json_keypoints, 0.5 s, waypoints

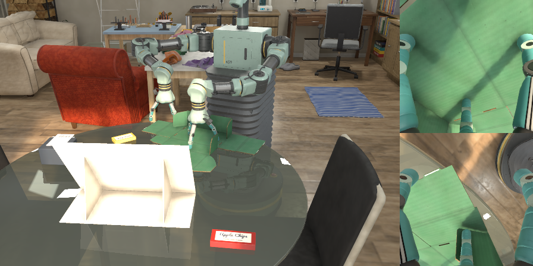R 454 -241 28, 0 0 -100, -58 81 0, 141, tips 0 -79 146, 68 39 147, -67 39 147. L 591 9 14, 0 0 -100, 100 -4 0, 142, tips 0 83 147, 72 -42 146, -72 -41 146. Base. Camera 2006 712 762, -82 -40 -41, -44 90 -2
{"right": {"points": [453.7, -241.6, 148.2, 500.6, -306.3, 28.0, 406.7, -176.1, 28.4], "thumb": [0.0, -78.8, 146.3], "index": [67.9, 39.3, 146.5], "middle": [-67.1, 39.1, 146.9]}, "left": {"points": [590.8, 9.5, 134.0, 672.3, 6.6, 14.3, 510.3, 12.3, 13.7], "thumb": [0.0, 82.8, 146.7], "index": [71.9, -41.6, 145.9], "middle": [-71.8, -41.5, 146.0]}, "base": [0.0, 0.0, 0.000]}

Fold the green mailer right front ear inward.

{"right": {"points": [493.4, -215.6, 147.0, 555.7, -266.7, 27.0, 431.7, -163.9, 27.1], "thumb": [0.0, -78.7, 146.4], "index": [68.2, 39.2, 146.2], "middle": [-68.7, 38.8, 146.5]}, "left": {"points": [590.7, 10.0, 120.3, 667.9, 8.4, 0.3, 513.3, 12.6, 0.4], "thumb": [0.0, 80.8, 146.5], "index": [66.8, -35.7, 148.4], "middle": [-68.6, -33.6, 148.3]}, "base": [0.4, -0.2, -0.001]}
